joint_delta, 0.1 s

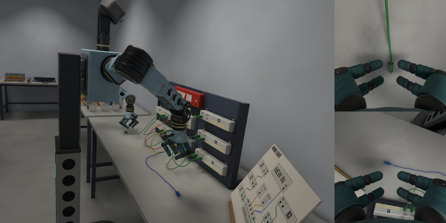R joints 42 106 -73 130 78 -58 -77, 288 -401 174, 2 1 -100, -30 95 0, 24, tips 19 -20 109, 19 20 109, -19 20 109, -19 -20 109. L joints 7 77 -45 102 65 -59 43, 335 420 43, -1 3 -100, -96 -29 0, 24, tips 19 20 109, 19 -20 109, -19 -20 109, -19 20 109. Torso joints 805. Base. Camera -184 -1214 589, 44 87 -22, 90 -43 9

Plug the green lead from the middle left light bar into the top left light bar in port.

R500500500500500500500501t500499500i500500500m500500500r500500500 L509500485500500508505499t500500500i500500500m500499500r500501500 B500500500
